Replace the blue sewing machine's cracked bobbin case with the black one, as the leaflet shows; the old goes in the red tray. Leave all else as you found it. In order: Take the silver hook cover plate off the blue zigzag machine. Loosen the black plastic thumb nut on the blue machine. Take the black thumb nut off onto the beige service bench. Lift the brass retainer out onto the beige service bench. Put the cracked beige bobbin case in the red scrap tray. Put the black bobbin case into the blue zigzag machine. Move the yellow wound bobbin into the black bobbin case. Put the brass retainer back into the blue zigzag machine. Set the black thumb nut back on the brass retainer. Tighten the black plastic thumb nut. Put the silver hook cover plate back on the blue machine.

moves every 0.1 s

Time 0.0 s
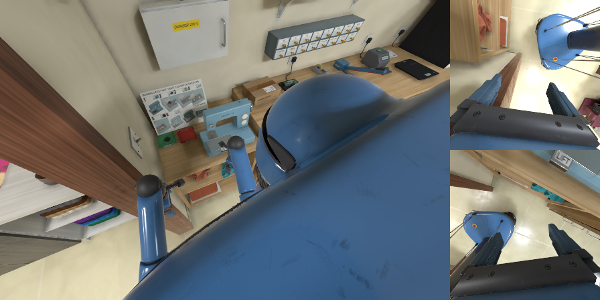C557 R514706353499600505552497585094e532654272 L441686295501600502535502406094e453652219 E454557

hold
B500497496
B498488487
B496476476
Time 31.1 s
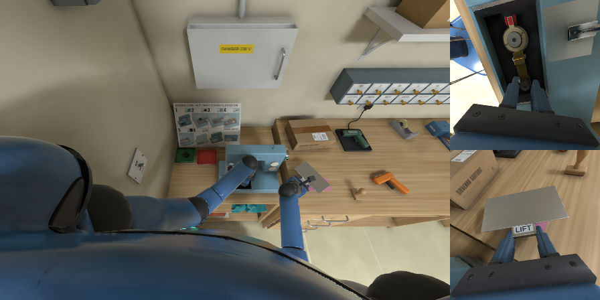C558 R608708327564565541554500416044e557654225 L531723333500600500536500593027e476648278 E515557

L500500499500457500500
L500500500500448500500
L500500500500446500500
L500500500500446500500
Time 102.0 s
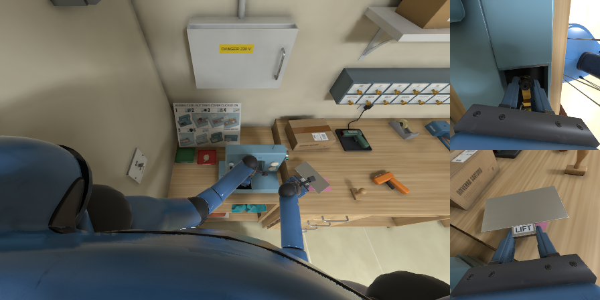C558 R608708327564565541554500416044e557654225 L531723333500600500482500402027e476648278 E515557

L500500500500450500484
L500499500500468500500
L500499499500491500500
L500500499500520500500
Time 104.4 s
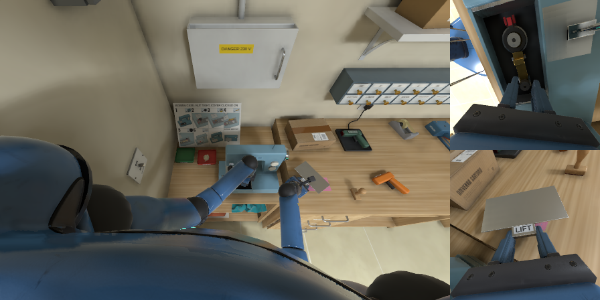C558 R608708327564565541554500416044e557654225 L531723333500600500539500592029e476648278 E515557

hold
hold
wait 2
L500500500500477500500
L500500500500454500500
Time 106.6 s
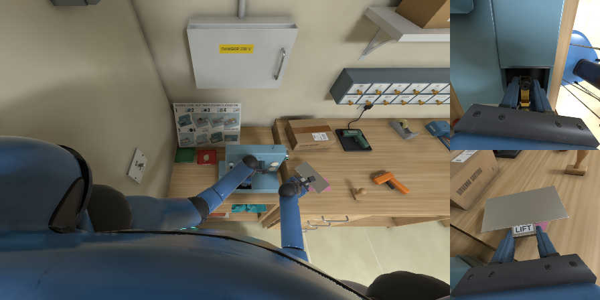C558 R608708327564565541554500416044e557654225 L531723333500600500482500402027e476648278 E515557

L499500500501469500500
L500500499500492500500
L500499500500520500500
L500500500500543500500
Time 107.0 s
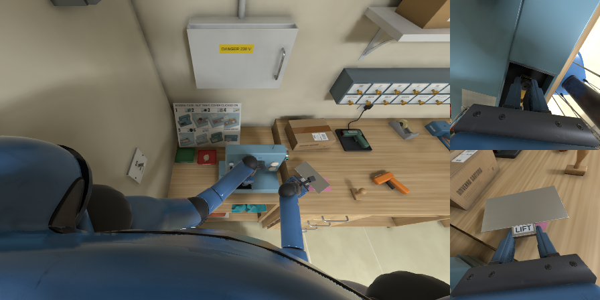C558 R608708327564564541554500416044e557654225 L531723333500600500506500400019e476648278 E515557

L500499500500552500500
L500499500500554500500
L500499500500554500500
L500499500500553500500
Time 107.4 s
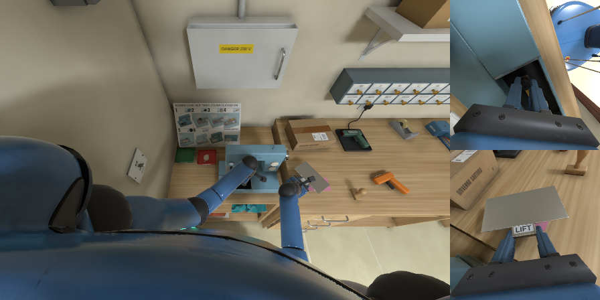C558 R608708327564565541554500416044e557654225 L531723333500600500432500427019e476648277 E515557

L500499500500554500500
L500499499500554500500
L500499499500554500500
L500499499500554500500
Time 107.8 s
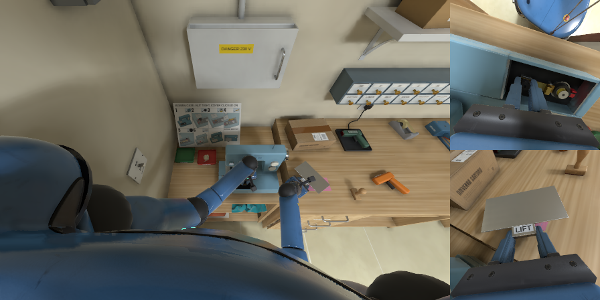C558 R608708327564565541554500416044e557654225 L531723333500600500400500501019e475648277 E515557

L500499499500553500500
L500499499500553501500
L499499499500554501500
L499499500500554500500
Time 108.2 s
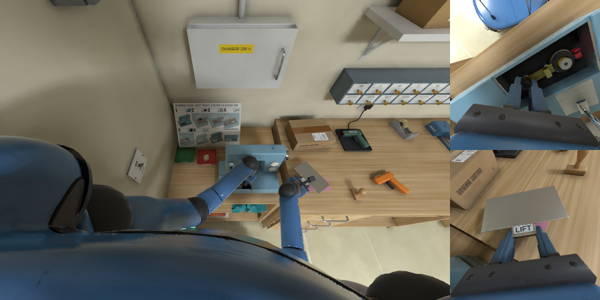C558 R608708327564565541554500416044e557654225 L531723333500600500433500574019e476648277 E515557

L499499500500554500500
L499499500500554500500
L499499500500553500500
L499499500500550501510
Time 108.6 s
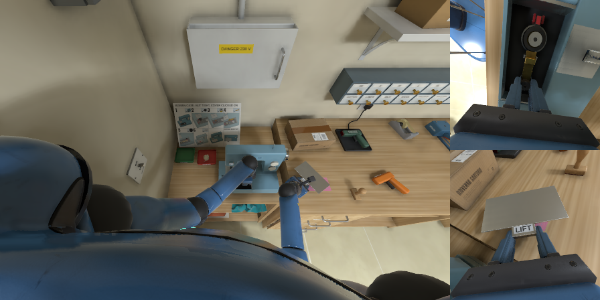C558 R608708327564565541554500416044e557654225 L531723333501600500510500600019e475648278 E515557

L499499500500532501508
L499500500500512500500
L499500500500503500500
hold
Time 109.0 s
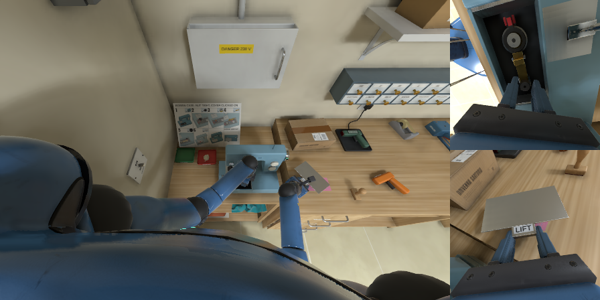C558 R608708327564565541554500416044e557654225 L531724333500600500538500592028e476648278 E515557

hold
hold
hold
L500499500500477500500
L500499500500454500500
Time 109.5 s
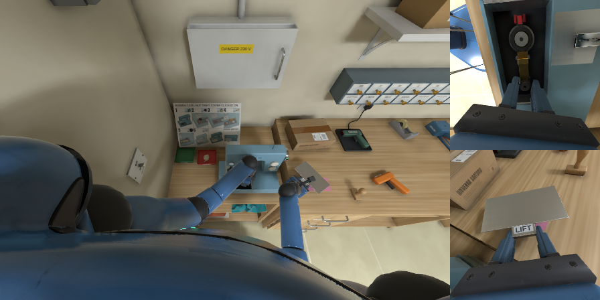C558 R608708327564565541554500416044e557654225 L531723334500600500515500599027e476648278 E515557

L500500500500447500500
L500500500500446500500
L500499500500446500500
L500499499500446500500
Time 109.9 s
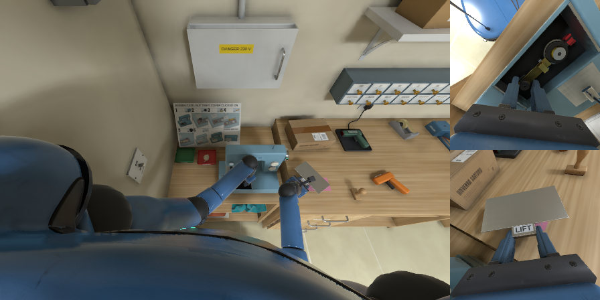C558 R608708327564565541554500416044e557654225 L531723334500600500445500584027e476648278 E515557

L500500499500446500500
L500500500500447500500
L500500500500447500500
L499500500500446500500
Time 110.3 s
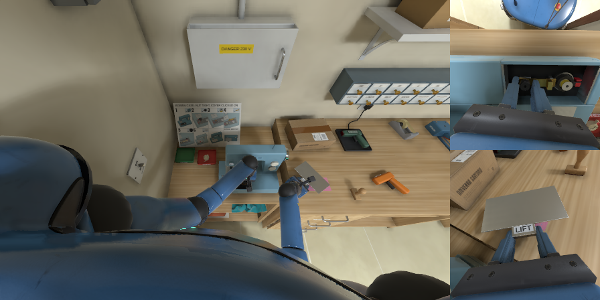C558 R608708327564565541554500416044e557654225 L531723333500600500400500506027e476648278 E515557

L499500500500446500500
L500499500500446500500
L500499499501446500500
L500500499501447500500
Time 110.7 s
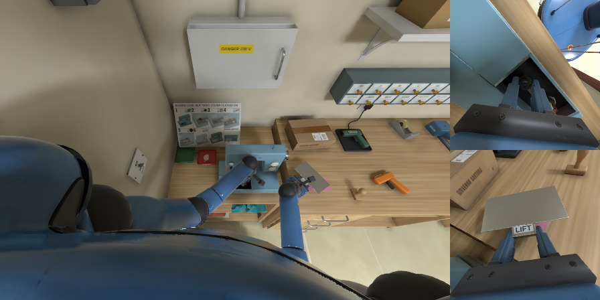C558 R608708327564565541554500416044e557654225 L531723333500600500428500430027e476648277 E515557

L500500500500447500500
L500499500500446500500
L500500500500446500500
L500500500500450500484
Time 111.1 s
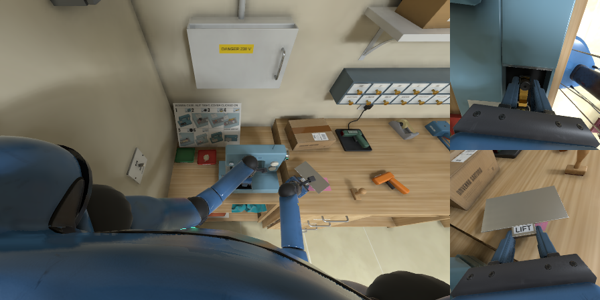C558 R608708327564565541554500416044e557654225 L531724333500600500502500400027e476648278 E515557

L500499500500468500500
L500499500500491500500
L500500500500520500500
L500500500500543500500
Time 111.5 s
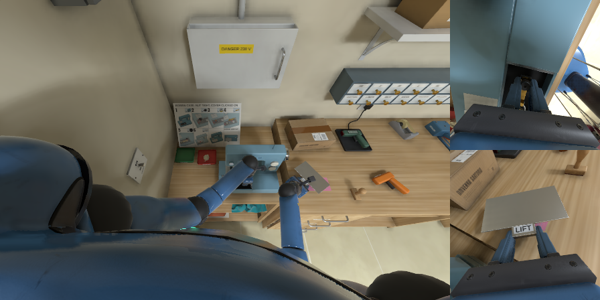C558 R608708327564564541554500416044e557654225 L531723334500600500498500400020e476648278 E515557

L500500500500553500500
L500500500500554499500
L500500500500554499500
L500500500500554500500
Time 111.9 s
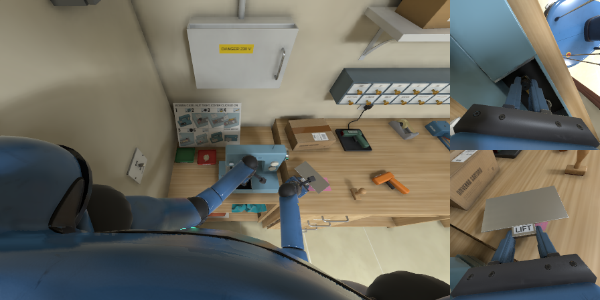C558 R608708327564565541554500416044e557654225 L531723333500600500432500427019e476648278 E515557

L500500500500553500500
L500500500500553500500
L500500500500554500500
L500500500500554500500
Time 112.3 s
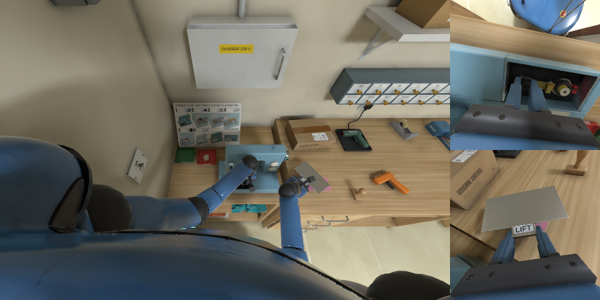C558 R608708327564565541554500416044e557654225 L531723333500600500400500501019e476648278 E515557

L500500500500554500500
L500500500500554500500
L500500500500554500500
L500500500500553500500
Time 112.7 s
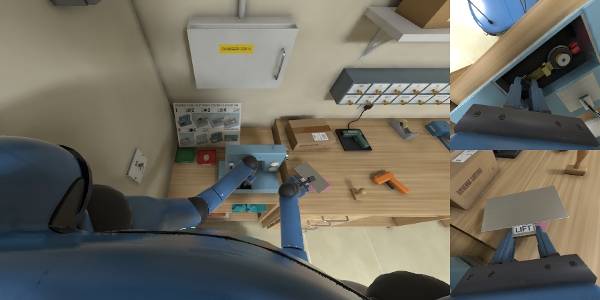C558 R608708327564564541554500416044e557654225 L531723333500600500441500581019e476648278 E515557

L500500500500554500500
L500500500500554500500
L500500500500553500500
L500500500500550500510
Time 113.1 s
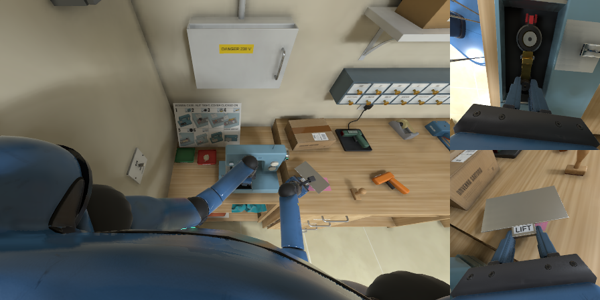C558 R608708327564565541554500416044e557654225 L531723333500600500519500598019e476648278 E515557

L500500500500532500508
L500500500500512500500
L500500500500503500500
hold
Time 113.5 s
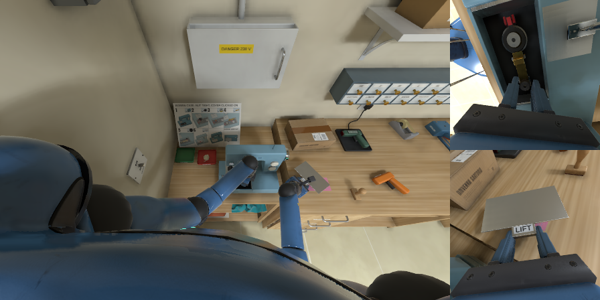C558 R608708327564565541554500416044e557654225 L531724333500600500538500592027e476648278 E515557

hold
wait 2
L499500500500477500500
L500500500500454500500
L500500499500447500500
